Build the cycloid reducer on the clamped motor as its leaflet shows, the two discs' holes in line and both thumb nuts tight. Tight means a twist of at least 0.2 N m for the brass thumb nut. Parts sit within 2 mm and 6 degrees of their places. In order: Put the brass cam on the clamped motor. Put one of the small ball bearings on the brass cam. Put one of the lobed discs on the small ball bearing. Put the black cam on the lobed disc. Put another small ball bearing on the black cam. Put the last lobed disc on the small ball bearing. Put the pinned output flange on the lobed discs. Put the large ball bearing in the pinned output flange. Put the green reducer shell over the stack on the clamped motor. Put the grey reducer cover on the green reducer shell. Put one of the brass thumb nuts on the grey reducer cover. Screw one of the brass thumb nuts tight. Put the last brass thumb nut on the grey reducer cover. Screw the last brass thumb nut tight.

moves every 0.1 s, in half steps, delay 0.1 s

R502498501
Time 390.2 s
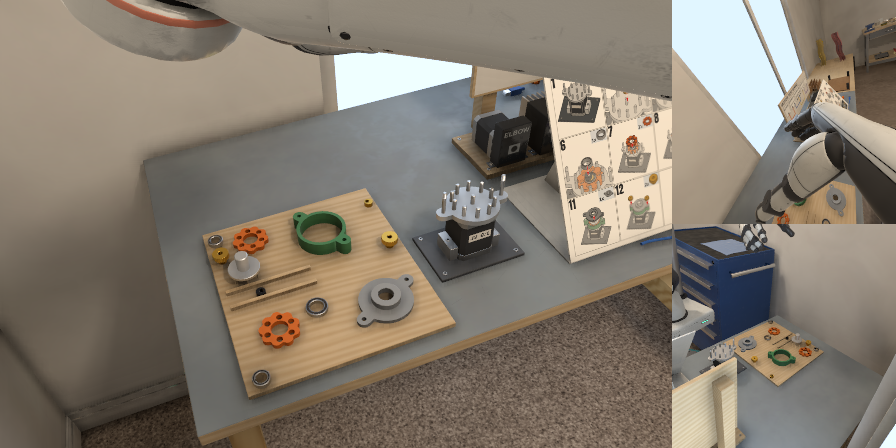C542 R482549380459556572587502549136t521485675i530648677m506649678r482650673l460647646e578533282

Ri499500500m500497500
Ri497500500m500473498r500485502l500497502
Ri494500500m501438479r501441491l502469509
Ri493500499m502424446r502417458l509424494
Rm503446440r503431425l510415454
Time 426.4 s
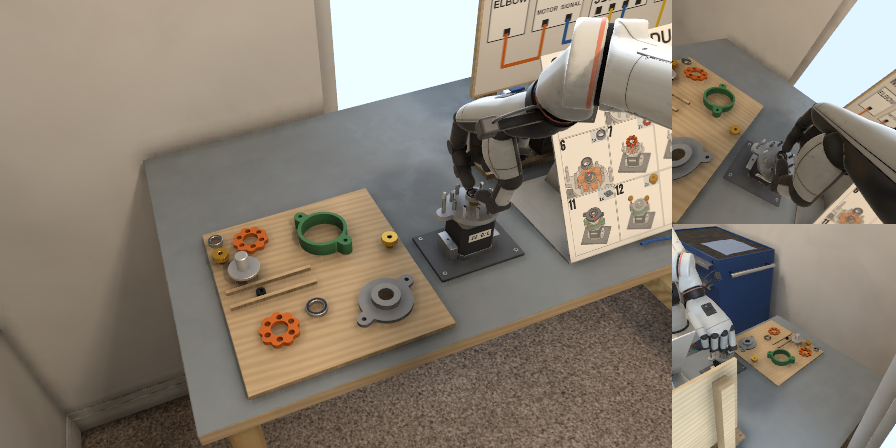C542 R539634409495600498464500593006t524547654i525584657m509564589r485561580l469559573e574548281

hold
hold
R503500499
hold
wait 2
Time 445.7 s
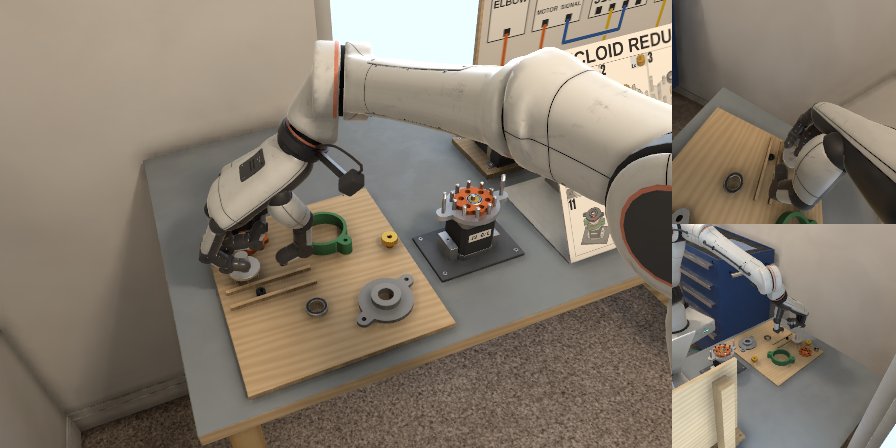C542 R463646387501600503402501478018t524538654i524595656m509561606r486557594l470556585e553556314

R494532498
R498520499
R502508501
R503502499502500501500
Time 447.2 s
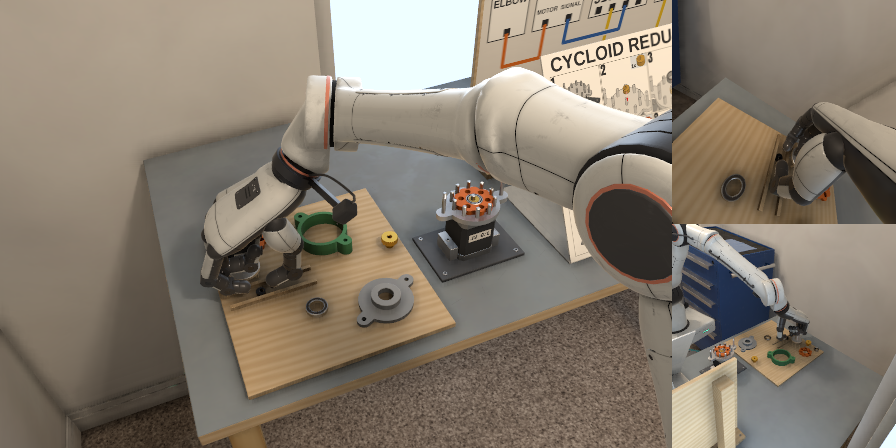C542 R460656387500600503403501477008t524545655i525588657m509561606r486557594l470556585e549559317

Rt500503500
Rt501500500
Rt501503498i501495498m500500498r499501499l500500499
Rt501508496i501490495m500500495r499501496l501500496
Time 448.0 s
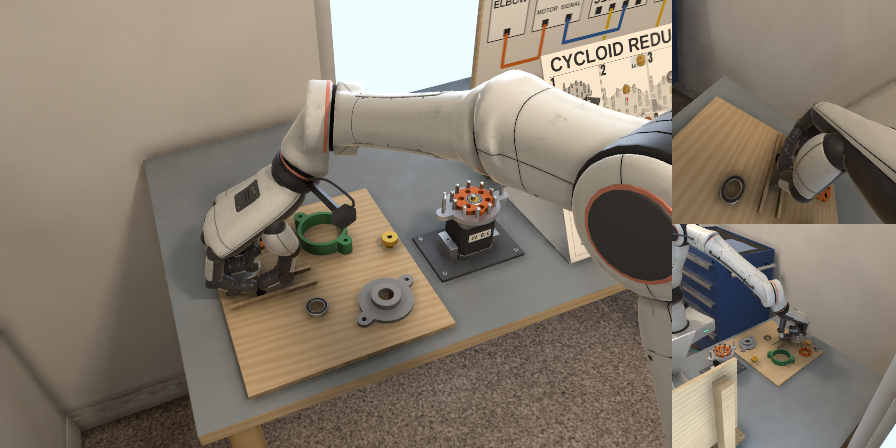C542 R459656387499600504403500477000t525555651i527576653m509561602r486557590l470556582e549559317

Rm499501502r500500504
R506506496
hold
hold
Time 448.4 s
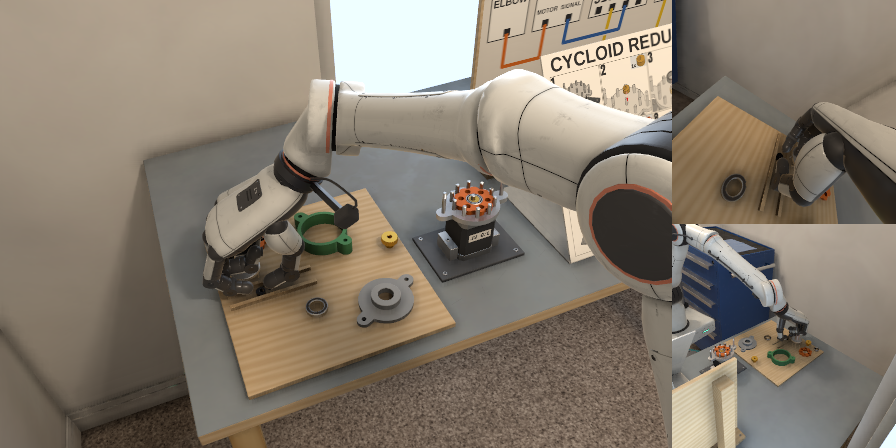C542 R460656387499600504403500477003t524549655i525584657m509562605r486557594l470556584e550559317

hold
Rt500507500i500495500r500500499
hold
Ri500495500
Rt500504500i501495500
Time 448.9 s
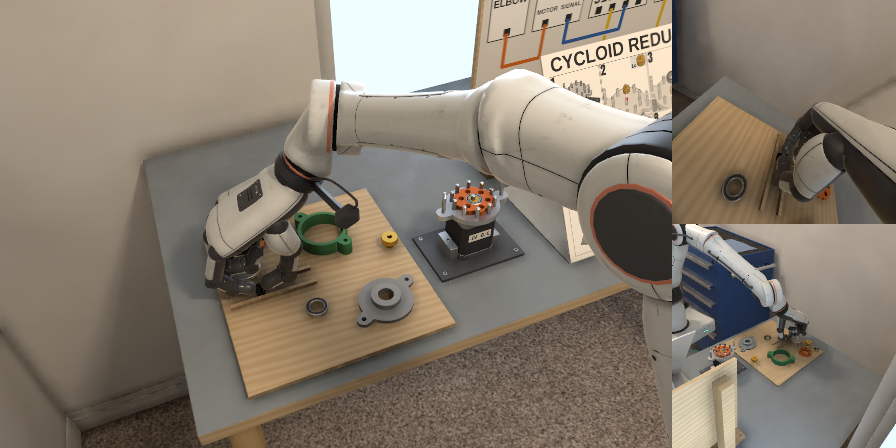C542 R460656387499600504403500477000t524555655i526581657m509562605r486557594l470556584e550559317

Ri501494500
Rt500504500i502494500m499500500
R503508497t501501499i501498499
Rt501504498i501496497m500500497r500500497l501500498
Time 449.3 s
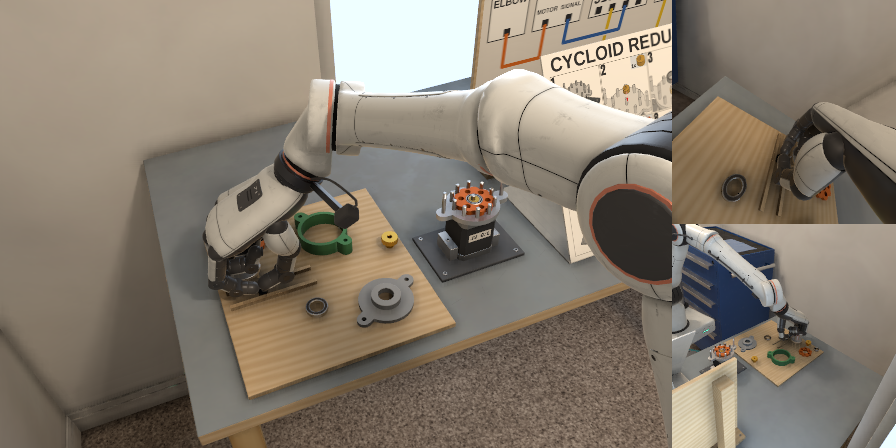C542 R460656387499600504403500477000t524558655i527577658m508562605r486557594l470556584e550559317

Rt501505497i500494496m501500495r500500496l501500496
Rt500506497i500494497r500500496
Rm501500495r500500496l501501496
R505506498498500499500m500500496r500500496l501501496
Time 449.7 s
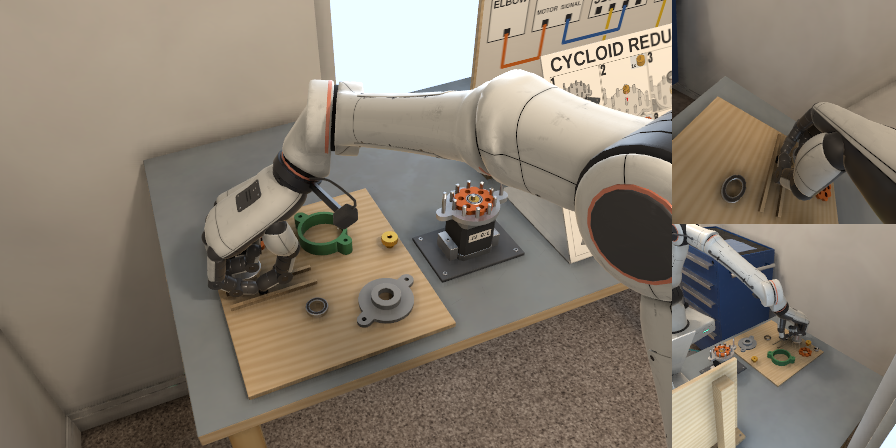C542 R460656387499600504403500477000t524559654i527575656m509562601r486557590l470556581e549559317

Rt501505498m500500496r499500496
Rm500500496r499501496l500500497
Rm500500496r500501496l500500497
Rt500501499i500499499m500500496r500501496l500501497
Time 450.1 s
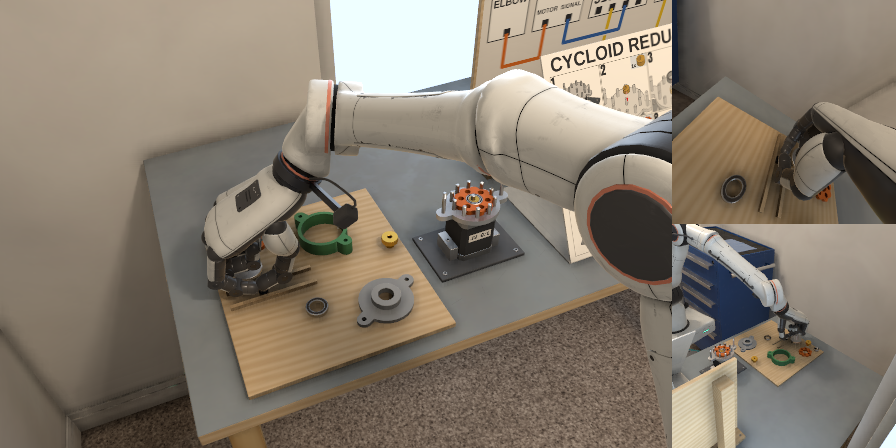C542 R460656387499600504403500477000t524559654i527575656m509562595r486558585l470557576e549559317

Rt500500499m500501497r500501497l500501498
Rm500501500r500501499l500500501
Ri501499499m500500503r500500501
Rr500499502l501499503
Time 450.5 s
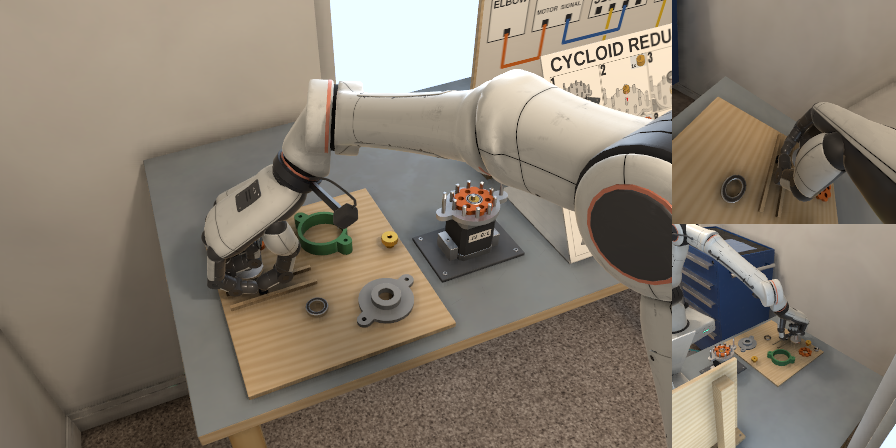C542 R460656387499600504403500477000t524558654i526576656m509563592r486560583l469558575e549559317

R505500498m500500503r500499502
R505490498m500500502
R504482500t500498500i499502500m500500503r500499502l500500502
R501476498t500490502i498510501m500500503r500498504l500499504
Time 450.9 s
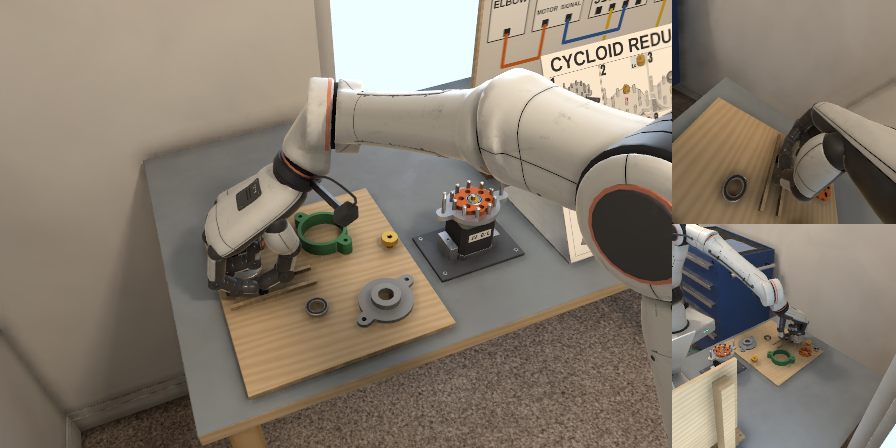C542 R460655387499600504403500477000t524558654i527576656m509563596r486559585l470557577e549559317

R501482498t500484501i498516500m500502505r500497505l500499506
R500492500t500486500i498514500m500502505r500498505l501499506
Rt500492500m500500503r500500503l500500503
Rt500497500m500499502r500501502
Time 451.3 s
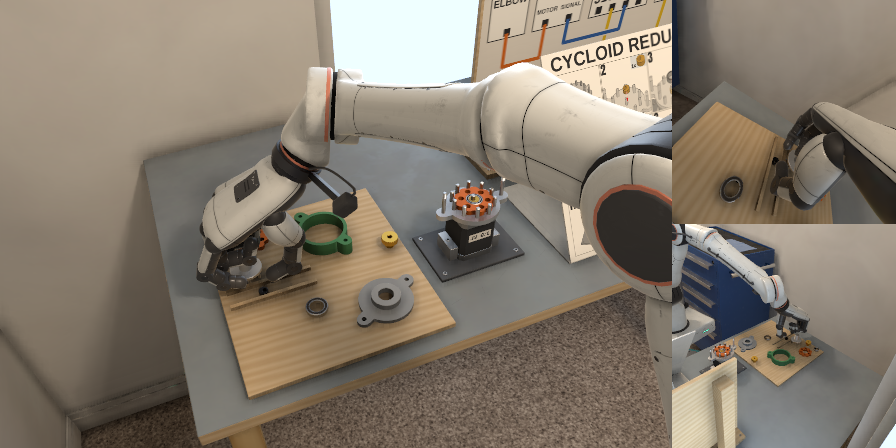C542 R460652387499600503403500477015t524542654i525592656m509564602r486556591l470555584e550558316

Rm500499502r500501502
Rl501500500
Rm499499502
hold
Rm500499501
hold
Rt500501500i500499500
R503498499504494502500
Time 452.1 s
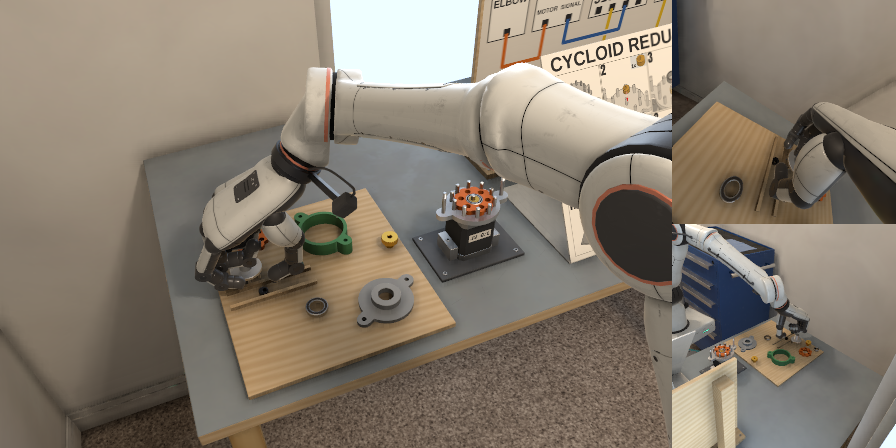C542 R460652387499600503403500477016t524540655i524593656m509562605r486557594l470556584e550558316

R505500498510488502500t501508497i501493497m500500498r499500498l500500498
R507504499512482503500t500503500i500497500m499500500r499500500l500499500
R505508498513480506500t501505498i501495498m500500499r500500499l500500499
R505514498509486504500t500496502i500502502m500500501r500500501l500500501
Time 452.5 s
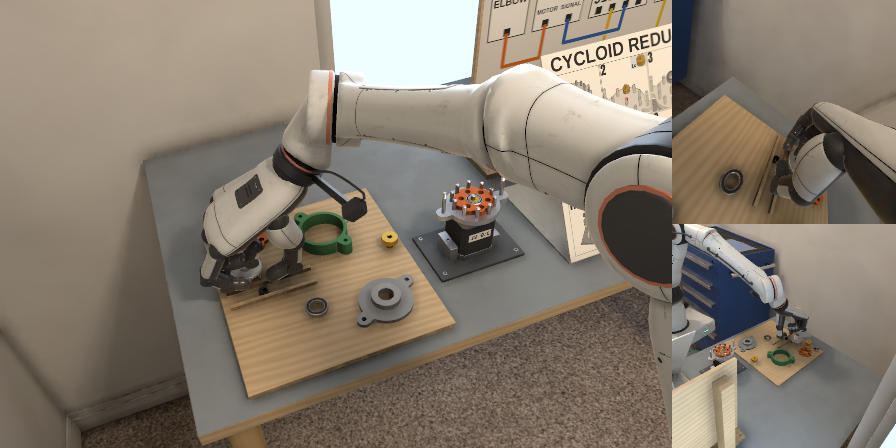C542 R460653387496599510406500467009t524545654i525589656m509561604r486557593l470555584e550558316

R505516498t500499500i500498500
R503514499t501508497i501491496m500500497r500501498l501500498
R502510501500500500500t500502500i500499500m500500501r500500501l501500500
Rt499499502i499503502r500500501
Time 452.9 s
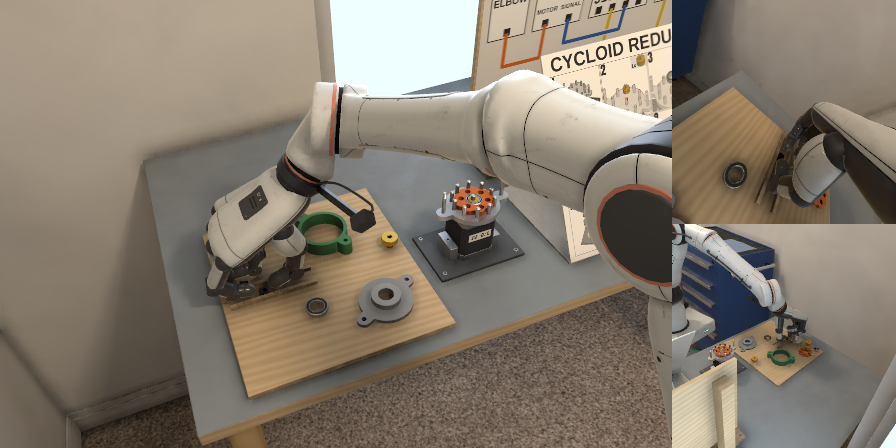C542 R461657387495599513407500463002t525549652i526584654m509561603r486557592l470556583e550558316

Rm500501503l500500502
Rt500498501
R501500498r500500501
hold
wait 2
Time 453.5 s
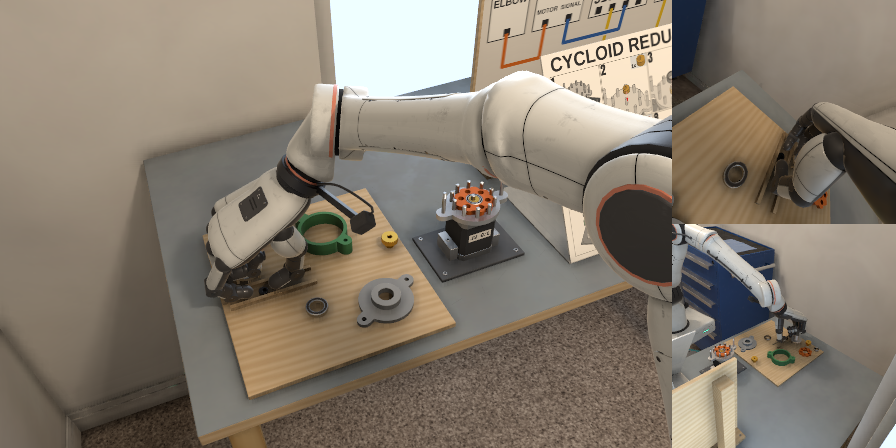C542 R461657387495599513407500463009t525545655i525589657m509562606r486557594l470556585e550558316

Rt500505500i501496500
Ri501495500
Ri501495500
Rt500503500i500495500
Ri500495500
